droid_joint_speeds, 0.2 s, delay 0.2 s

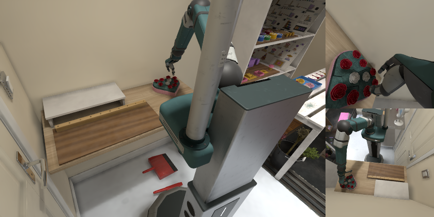R joints 14 59 84 -2 -24, 717 -161 149, 2 -26 -97, 100 9 0, 28, tips 15 17 125, 15 76 125, 6 43 74. Torso joints 833. Base. Camera -331 417 734, 70 -36 -61, -41 -91 6

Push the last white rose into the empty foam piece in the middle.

[0.03, -0.57, 0.85, -0.19, 0.55, 0.26, 0.000, -0.009, -0.004, 0.000, 0.010, -0.004, 0.000, 0.000, 0.000, 0.000, 0.000, 0.000, 0.00]
